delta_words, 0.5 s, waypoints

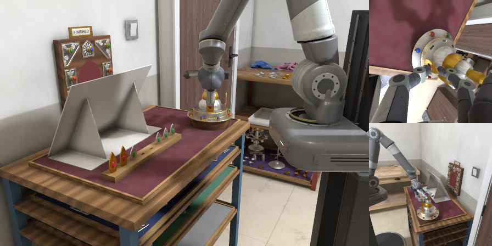R 103 347 1246, 4 86 52, 6 -52 85, 13, tips 0 -11 175, 30 126 155, 0 26 178, -30 127 155. Base. Camera 486, 0 34 94, 100 0 0

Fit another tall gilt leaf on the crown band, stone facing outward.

R left 2 up 27 near 3 ccw 1 close 1t500500500i500499500m500500500r500500500 B500500500
